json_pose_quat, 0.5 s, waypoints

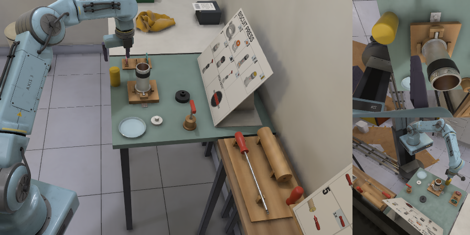R 715 -61 953, 1 -1 -100, 58 -82 1, 72. Base. Camera -205 -443 1690, 67 11 -74, 26 -96 8
{"arm": {"position": [0.715, -0.061, 0.953], "rotation": [0.006, 0.953, 0.303, 0.001], "gripper": 0.072}, "base": [0.000, 0.000, 0.000]}

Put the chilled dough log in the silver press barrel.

{"arm": {"position": [0.724, -0.030, 0.909], "rotation": [0.004, 0.899, 0.438, 0.004], "gripper": 0.071}}
